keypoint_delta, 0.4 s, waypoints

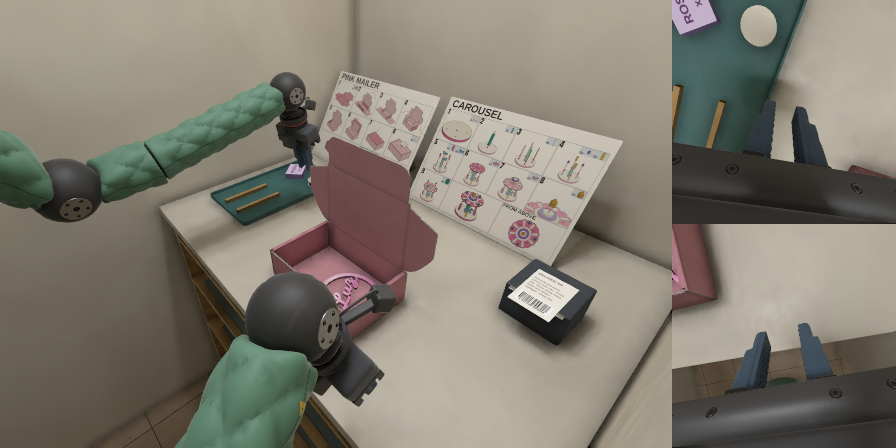R 17 468 294, 32 91 28, 66 0 -75, 30. L -97 464 932, 12 98 14, 76 0 -65, 19. Base. Camera 589, -2 58 81, 100 3 0

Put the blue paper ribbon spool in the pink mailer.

R500500500 L516531595500499502499499501 B500500500
